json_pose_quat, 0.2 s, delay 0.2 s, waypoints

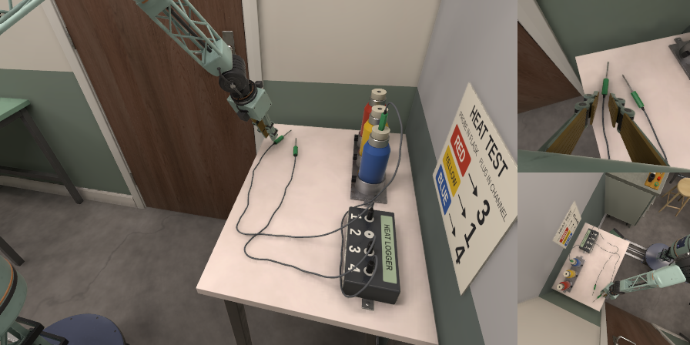R 676 832 72, 20 42 -89, 91 -42 0, 27. Camera 945 -158 731, -24 73 -64, 96 26 -7
{"arm": {"position": [0.676, 0.832, 0.072], "rotation": [0.127, -0.819, -0.522, -0.203], "gripper": 0.027}}

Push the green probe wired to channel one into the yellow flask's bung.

{"arm": {"position": [0.683, 0.844, 0.067], "rotation": [0.128, -0.817, -0.524, -0.204]}}
